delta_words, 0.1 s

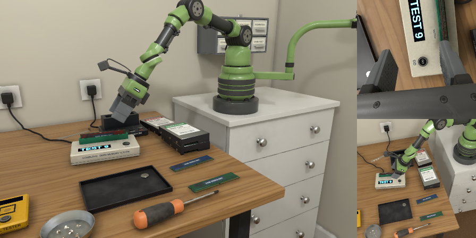R -174 201 729, -54 82 -18, -32 0 95, 60. Camera 332, 0 29 96, 100 1 0

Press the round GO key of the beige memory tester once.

R left 5 up 21 near 2 tipaway 0
